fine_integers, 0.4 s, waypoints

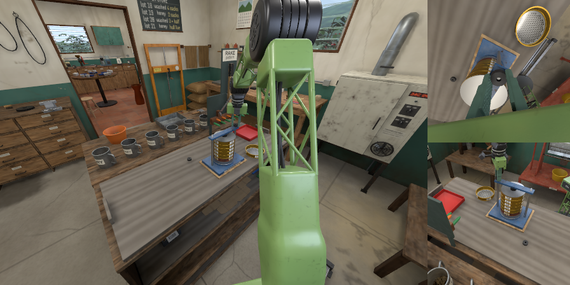R 838 -101 251, 0 0 -100, -30 -95 0, 27. Base. Head -10 33. Camera 28 179 681, 83 -15 -55, -18 -98 0
83754,-10138,25143,31043,-4812,-18,2714,0,0,0,-1764,5762

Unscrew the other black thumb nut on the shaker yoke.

83749,-10136,25289,31039,-4829,-22,3676,-5,-5,-3,-1843,5747
